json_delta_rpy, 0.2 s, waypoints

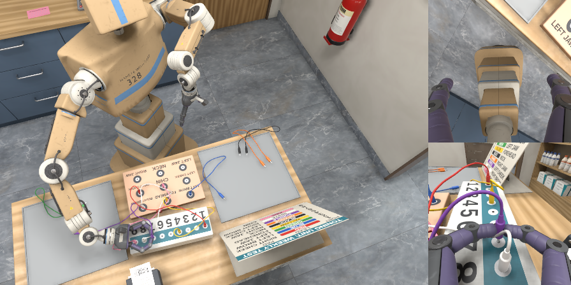R 501 -539 95, 81 52 -27, 55 -83 4, 6, tips 0 -11 130, 0 11 130. L 347 -18 188, 0 0 -100, 0 -100 0, 126, tips 0 75 146, 0 -74 147. Base. Camera 786 -650 1310, -21 43 -88, 87 50 3

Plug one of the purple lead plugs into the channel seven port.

{"right": {"position": {"x": 0.0, "y": -0.6, "z": -6.4}, "rotation": {"roll": 0.3, "pitch": 0.1, "yaw": 0.0}, "grip": 0.00, "thumb": {"thumb_x": 0.0, "thumb_y": 6.7, "thumb_z": -3.6}, "index": {"index_x": 0.0, "index_y": -10.9, "index_z": -6.0}}, "left": {"position": {"x": 0.0, "y": 0.3, "z": -0.2}}, "base": {"forward": -0.1, "left": 0.3, "turn_left": -0.1}}
